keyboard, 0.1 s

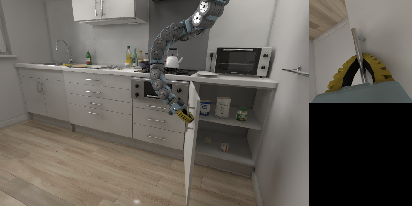R 216 354 849, 65 54 -54, 64 0 77, 0. Base. Camera 920, 1 29 96, 100 -2 0

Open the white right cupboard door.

> a21 w5
